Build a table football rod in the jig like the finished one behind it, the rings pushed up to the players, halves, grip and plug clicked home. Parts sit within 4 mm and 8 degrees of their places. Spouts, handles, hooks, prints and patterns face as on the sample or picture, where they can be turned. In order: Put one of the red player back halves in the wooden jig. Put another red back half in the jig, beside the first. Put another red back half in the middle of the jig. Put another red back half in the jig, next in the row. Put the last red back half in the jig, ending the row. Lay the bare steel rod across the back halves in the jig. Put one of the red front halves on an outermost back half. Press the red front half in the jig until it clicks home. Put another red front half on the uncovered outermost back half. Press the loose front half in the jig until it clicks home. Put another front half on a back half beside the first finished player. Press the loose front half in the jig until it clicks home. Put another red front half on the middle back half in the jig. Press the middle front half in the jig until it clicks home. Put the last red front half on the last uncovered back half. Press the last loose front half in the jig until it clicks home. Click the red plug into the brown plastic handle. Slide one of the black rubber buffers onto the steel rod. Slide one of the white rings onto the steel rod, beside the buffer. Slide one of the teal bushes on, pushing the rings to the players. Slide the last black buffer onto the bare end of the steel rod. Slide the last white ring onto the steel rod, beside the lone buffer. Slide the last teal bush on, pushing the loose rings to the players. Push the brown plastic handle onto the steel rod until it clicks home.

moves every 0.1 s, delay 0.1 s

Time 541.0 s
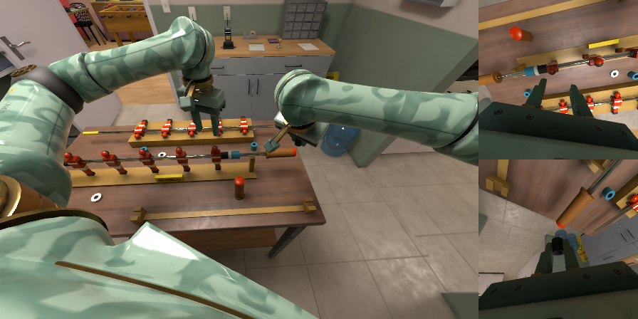C551 R545583335535585540425500566020e587532274 L475581343500600499406501534045e407540324 E525550

B500495564
B501495569
B501495573
B501494577
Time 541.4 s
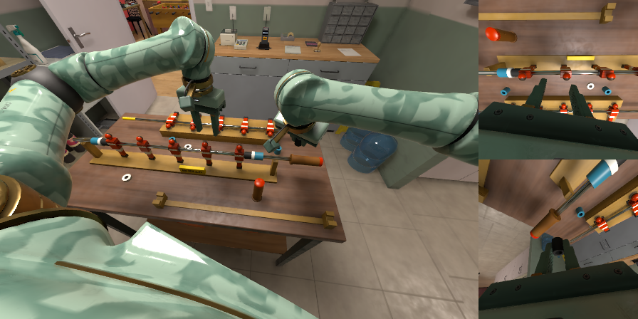C551 R545583335535585540425500566020e587532274 L475581343501600499406501534045e407540324 E525550

B501494579
B501494581
B500494584
B500494583
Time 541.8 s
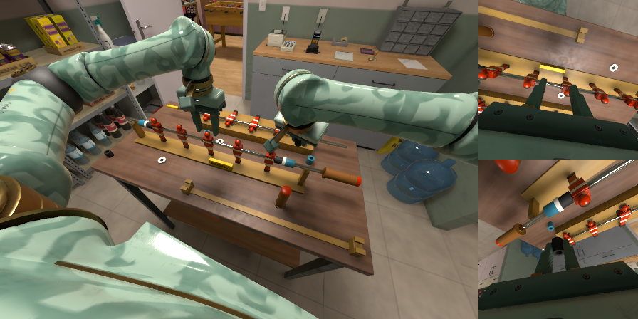C551 R545583335535585540425500566020e587532274 L475581343500600499406501534045e407540324 E525550

B501494584
B501494581
R501500500 B501494579
B501494575
